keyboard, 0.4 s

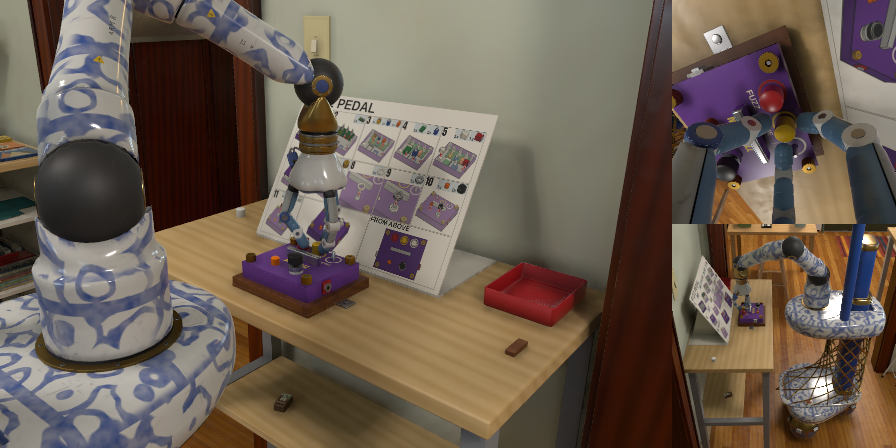R -30 365 938, -2 100 -1, 100 2 -2, 27, tips 0 -21 146, 19 11 147, -19 10 147. Base. Camera 432, 0 34 94, 100 0 0

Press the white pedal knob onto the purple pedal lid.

> a15 r15 w7
